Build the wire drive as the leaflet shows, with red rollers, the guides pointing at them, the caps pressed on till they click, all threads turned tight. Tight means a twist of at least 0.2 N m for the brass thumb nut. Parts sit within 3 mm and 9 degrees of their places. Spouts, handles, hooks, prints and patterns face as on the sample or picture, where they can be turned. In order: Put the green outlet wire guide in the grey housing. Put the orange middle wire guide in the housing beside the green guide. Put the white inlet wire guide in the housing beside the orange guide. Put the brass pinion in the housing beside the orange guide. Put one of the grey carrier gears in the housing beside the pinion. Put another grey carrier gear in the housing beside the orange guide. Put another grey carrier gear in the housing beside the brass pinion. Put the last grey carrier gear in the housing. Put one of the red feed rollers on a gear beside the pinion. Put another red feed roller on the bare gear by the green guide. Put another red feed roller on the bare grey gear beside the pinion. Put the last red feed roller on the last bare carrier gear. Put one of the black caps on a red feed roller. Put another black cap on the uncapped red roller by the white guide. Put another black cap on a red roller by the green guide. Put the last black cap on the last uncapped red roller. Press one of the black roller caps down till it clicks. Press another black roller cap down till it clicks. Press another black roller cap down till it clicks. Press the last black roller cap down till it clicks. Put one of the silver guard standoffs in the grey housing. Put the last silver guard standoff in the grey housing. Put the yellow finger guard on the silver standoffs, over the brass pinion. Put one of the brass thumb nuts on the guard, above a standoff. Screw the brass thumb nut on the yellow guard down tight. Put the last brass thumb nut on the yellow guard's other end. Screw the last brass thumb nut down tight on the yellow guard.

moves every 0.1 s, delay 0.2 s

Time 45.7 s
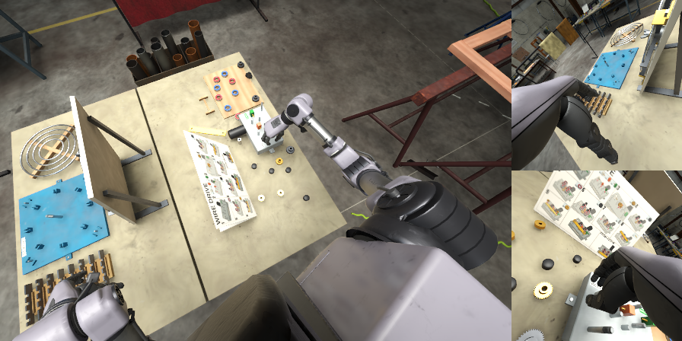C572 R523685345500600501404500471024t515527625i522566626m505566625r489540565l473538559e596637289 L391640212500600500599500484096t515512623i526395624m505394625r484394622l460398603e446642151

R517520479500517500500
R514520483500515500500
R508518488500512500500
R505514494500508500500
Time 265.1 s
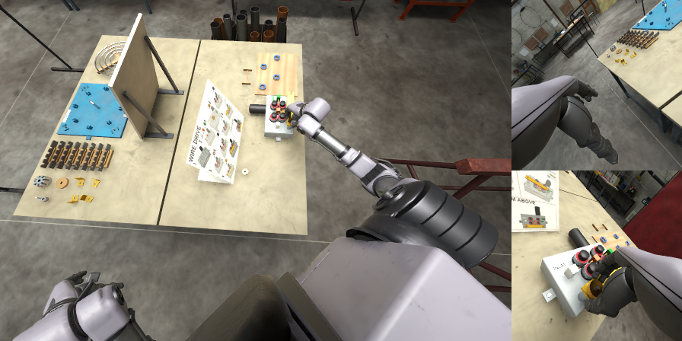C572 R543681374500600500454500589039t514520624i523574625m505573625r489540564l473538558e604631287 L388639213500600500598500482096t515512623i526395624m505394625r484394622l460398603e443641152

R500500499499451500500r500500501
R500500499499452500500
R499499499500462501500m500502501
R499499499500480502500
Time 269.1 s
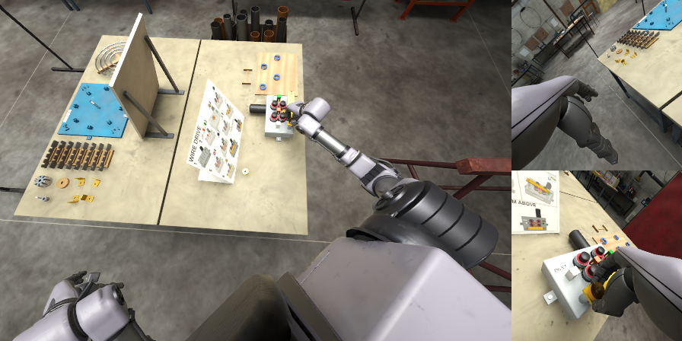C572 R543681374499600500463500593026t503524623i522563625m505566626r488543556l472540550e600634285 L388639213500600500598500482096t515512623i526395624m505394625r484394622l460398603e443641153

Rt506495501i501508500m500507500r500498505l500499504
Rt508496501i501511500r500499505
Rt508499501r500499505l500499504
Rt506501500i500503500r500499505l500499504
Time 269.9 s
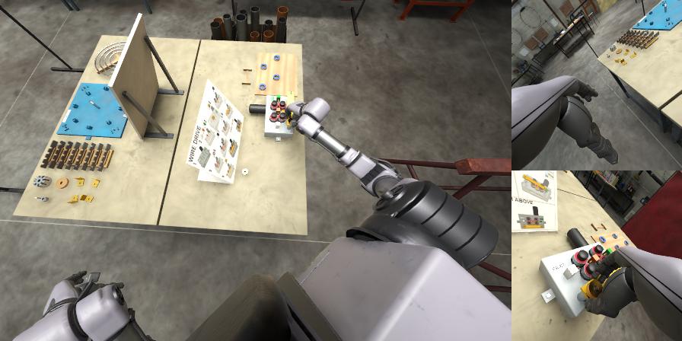C572 R543680374500600500464500593038t514520624i523573625m505573626r489540565l473538558e600634285 L388639213500600500598500482096t515512623i526395624m505394625r484394622l460398603e443641152

R495484495500489500500
R490489490500484500500
R485493485499481500500
R482496482499480500500
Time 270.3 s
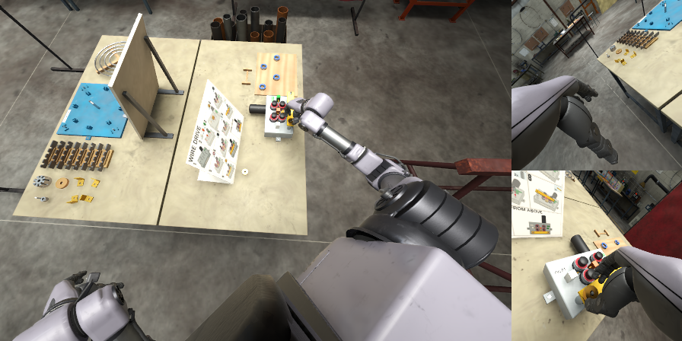C572 R541674372500600500451500587038t515520624i523573625m505573625r489540566l473537559e605630287 L388639213500600500598500482096t515512623i526395624m505394625r484394622l460398603e443641152

R479498480500479500500
R478500478500480500500
R478502478500480500500
R477503478499480501500
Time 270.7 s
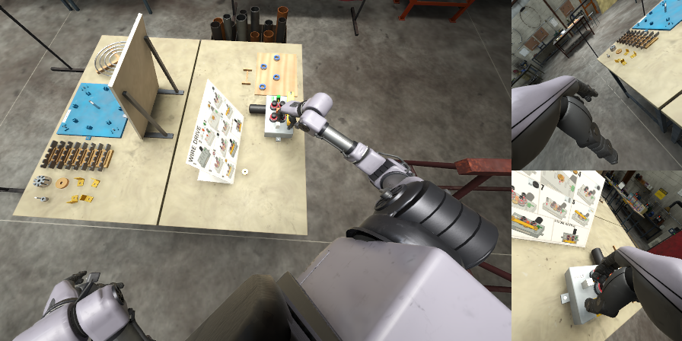C572 R532673364501600500428500569038t515520624i523573625m505573625r489540566l473537559e604631287 L388639213500600500598500482096t515512623i526395624m505394625r484394622l460398603e443641152

R476504477499481501500
R475505476500481500500
R475506476500480500500
R475507476499480500500
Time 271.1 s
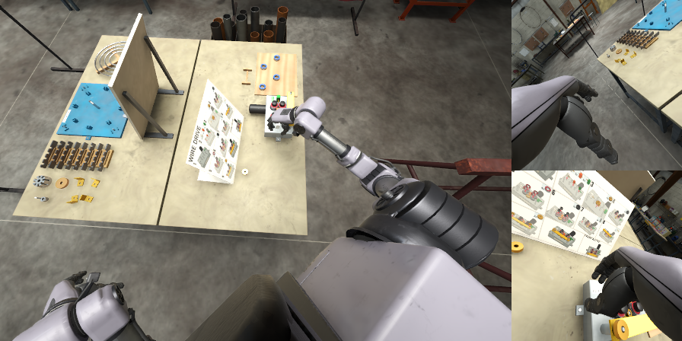C572 R522675354500600500411500546038t515520624i523573625m505573625r489540566l473537559e598636284 L388639213500600500598500482096t515512623i526395624m505394625r484394622l460398603e443641153

R476507476499480500500
R475508475500480500500
R475509476500480500500
R475510476500480500500
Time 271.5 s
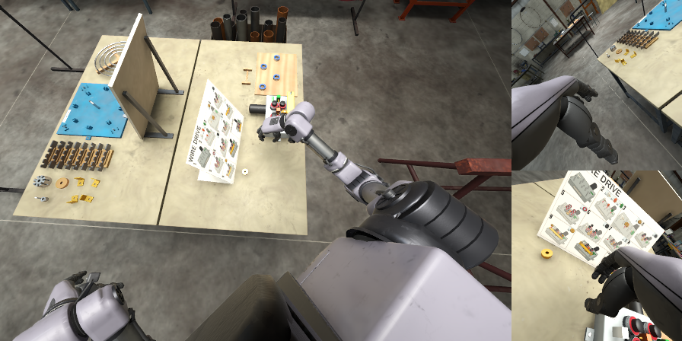C572 R512678344500600500402500519038t515520624i523573625m505573625r489540566l473537559e587642280 L388639213500600500598500482096t515512623i526395624m505394625r484394622l460398603e443641153

R475510477500481500500
R476511476499480500500
R476512476499480500500
R476513477500480500500
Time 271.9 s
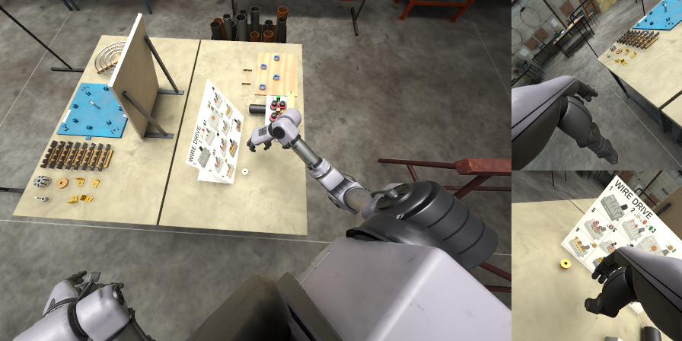C572 R501682334500600500400500490038t515520624i523573625m505573625r489540566l473537559e572647275 L388639213500600500598500482096t515512623i526395624m505394625r484394622l460398603e443641153

R477515477500480500500
R478515479500481500500
R480517480500480500500
R482518483500481500500
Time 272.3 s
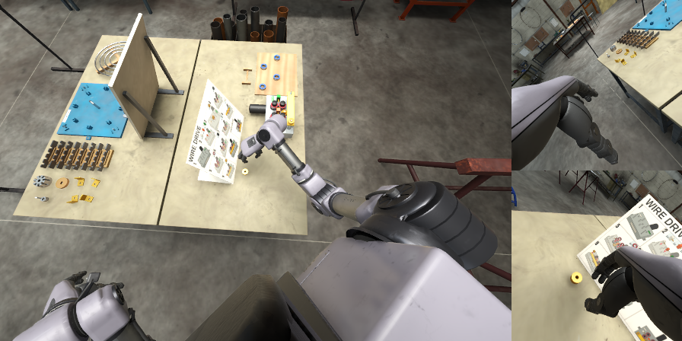C572 R492688324500600500408500462038t515520624i523573625m505573625r489540566l473537559e557649271 L388639213500600500598500482096t515512623i526395624m505394625r484394622l460398603e443641153

R485520486500482500500
R490518491500485500500
R494515494500489500500
R498510497500493500500
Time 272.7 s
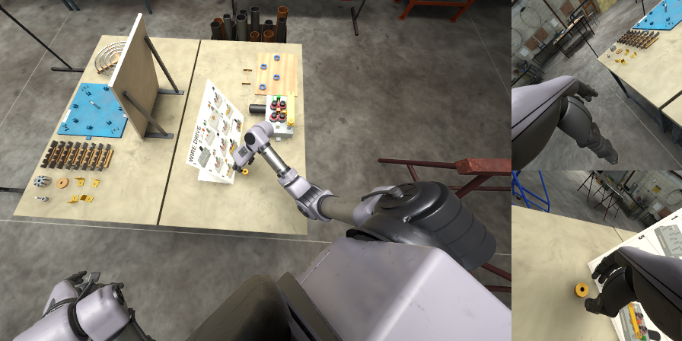C572 R485696318500600500420500440038t515520624i523573625m505573625r489540566l473537559e546649269 L388639213500600500598500482096t515512623i526395624m505394625r484394622l460398603e443641153

R500505499
hold
hold
hold
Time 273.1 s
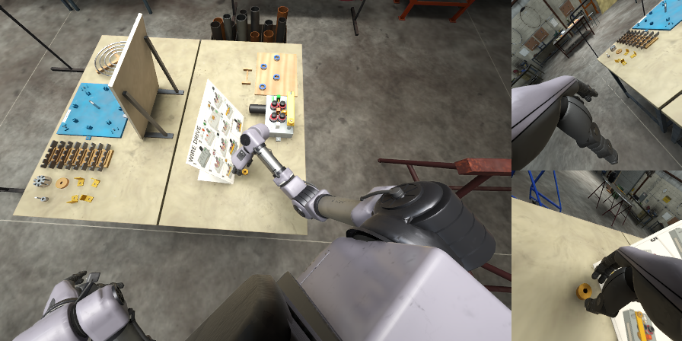C572 R485699318500600500424500435038t515520624i523573625m505573625r489540566l473537559e544648270 L388639213500600500598500482096t515512623i526395624m505394625r484394622l460398603e443641152

R503507498500500499500
R505514495
R504517495
R501514498
R500510500
